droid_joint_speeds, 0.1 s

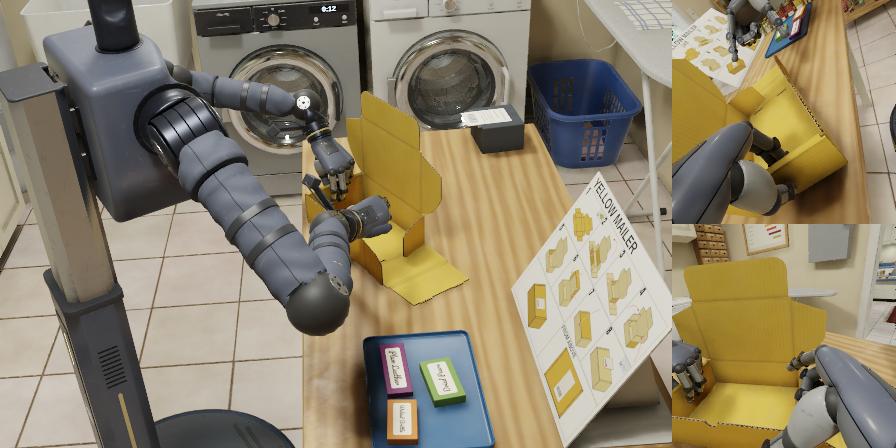R joints 15 59 -59 125 -19 -30 118, 438 -114 127, 25 68 -69, 96 -12 24, 68, tips 15 -10 123, 15 103 124, 6 44 74, -10 40 67, -21 39 61. L joints 44 39 -63 85 -88 56 119, 495 115 44, 1 -7 -100, -4 100 -7, 6, tips 14 -34 125, 23 -56 124, 6 -55 124, -11 -43 55, -22 -41 51. Torso joints 756. Base. Camera -311 -1394 1084, 40 74 -55, 86 -51 -7

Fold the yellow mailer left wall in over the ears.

[0.21, 0.09, -0.18, -0.09, 0.15, 0.28, -0.27, 0.53, 0.008, 0.011, -0.025, 0.000, -0.008, -0.013, 0.000, 0.000, 0.000, 0.000, 0.000, 0.000, 0.000, 0.000, 0.000, 0.03, 0.02, -0.03, 0.07, -0.14, -0.05, 0.28, 0.93, 0.000, 0.031, 0.000, 0.000, 0.000, 0.000, 0.000, -0.020, 0.000, 0.000, 0.000, 0.000, 0.000, 0.000, 0.000, 0.000, 0.000, 0.000, 0.00]
